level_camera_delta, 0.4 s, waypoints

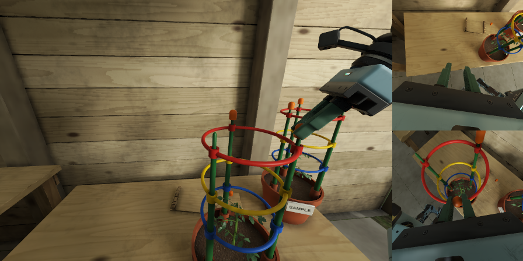R 206 92 265, -52 82 25, 43 0 90, 21. L -300 113 94, 13 82 56, 97 0 -23, 30. Base. Head -40 19. Camera 1308, 0 33 94, 100 0 0

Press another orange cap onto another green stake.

R498515502499500497480 L500500501 B500500500
